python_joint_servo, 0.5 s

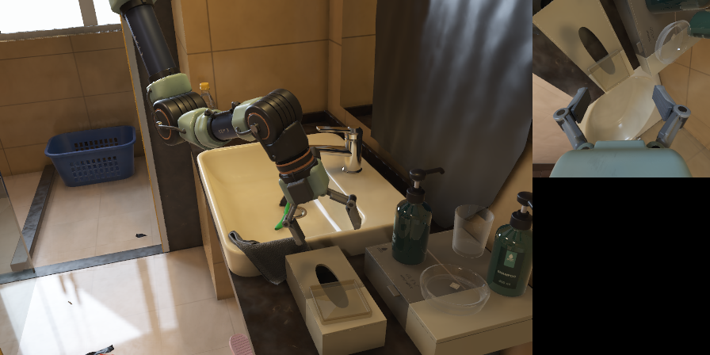R joints -24 21 91 11 -90 57, 475 260 196, 25 33 -91, 46 79 41, 96. Torso joints 566. Base. Camera 1100 -31 677, -85 25 -47, 30 95 -5
arm.servo_j([-0.418, 0.363, 1.589, 0.196, -1.571, 0.996])
arm.gripper.move(0.096)
torso.move(0.566)
base.move(0.000, 0.000, 0.000)

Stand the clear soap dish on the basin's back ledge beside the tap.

arm.servo_j([-0.300, 0.397, 1.359, 0.418, -1.406, 1.436])
